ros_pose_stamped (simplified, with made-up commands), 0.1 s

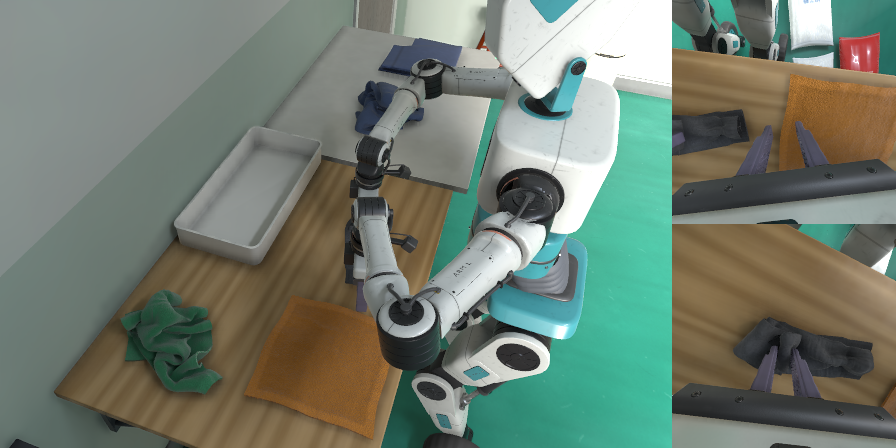R 397 35 808, 0 0 -100, -33 94 0, 24. L 313 275 850, 0 0 -100, -33 94 0, 42. Base. Camera 108 966 1788, 26 -66 -70, -92 -40 3
right_pose: {position: {x: 0.3970, y: 0.0348, z: 0.8077}, orientation: {x: -0.167, y: 0.986, z: -0.001, w: 0.001}}
right_gripper: {position: 0.0245}
left_pose: {position: {x: 0.3129, y: 0.2746, z: 0.8505}, orientation: {x: 0.167, y: -0.986, z: 0.000, w: 0.002}}
left_gripper: {position: 0.0424}
base: {forward: 0.0000, left: 0.0000, turn_left: 0.000}

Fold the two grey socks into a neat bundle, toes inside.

right_pose: {position: {x: 0.3970, y: 0.0348, z: 0.8177}, orientation: {x: -0.167, y: 0.986, z: -0.001, w: 0.001}}
right_gripper: {position: 0.0246}
